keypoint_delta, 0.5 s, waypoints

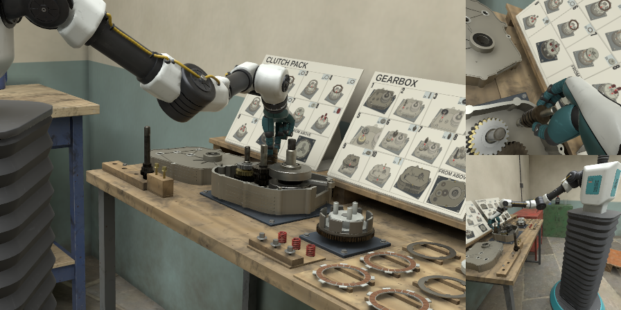R 115 418 1828, 0 100 0, 24 0 97, 25, tips 15 27 124, 23 67 125, 6 67 125, -10 43 55, -22 42 51. Base. Camera 534, 1 23 97, 100 -3 0

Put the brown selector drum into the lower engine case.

R499511499504500514496500485t502523492i498487496m500489495r500500500l501500500 B500500500
